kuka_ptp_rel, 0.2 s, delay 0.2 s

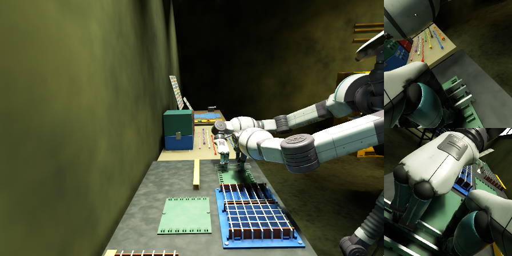R joints 71 50 -45 78 102 -82 -75, 733 -332 19, 0 8 -100, 0 100 8, 0, tips 22 48 153, 26 66 155, 9 54 91. L joints 95 5 -90 81 85 -46 -20, 633 -331 20, 0 -7 -100, 1 100 -7, 0, tips 22 -49 153, 25 -67 155, 9 -54 90. Torso joints 479. Base. Camera 869 1078 558, 3 -98 -20, -100 -3 -4

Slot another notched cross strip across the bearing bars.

R: PTP_REL {A1 1.20, A2 0.43, A3 0.56, A4 1.63, A5 0.27, A6 -1.20, A7 2.23}
R: SET_middle({middle_x 0.0, middle_y -0.1, middle_z -2.7})
L: PTP_REL {A1 1.66, A2 0.70, A3 0.83, A4 1.63, A5 0.75, A6 -1.28, A7 1.16}
L: SET_middle({middle_x 0.0, middle_y 0.0, middle_z -2.4})
